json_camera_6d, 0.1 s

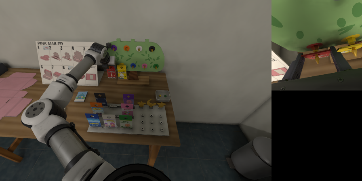R -174 -163 803, 3 15 99, 100 4 -4, 60. Base. Camera 1341, 0 -72 -69
{"arm": {"position": [-0.174, -0.163, 0.803], "rotation": [0.044, -0.989, 0.144, 0.998, 0.039, -0.041], "gripper": 0.060}, "base": [0.000, 0.000, 0.000]}

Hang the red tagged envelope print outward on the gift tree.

{"arm": {"position": [-0.174, -0.163, 0.803], "rotation": [0.044, -0.989, 0.144, 0.998, 0.039, -0.041], "gripper": 0.075}, "base": [0.000, 0.000, 0.000]}
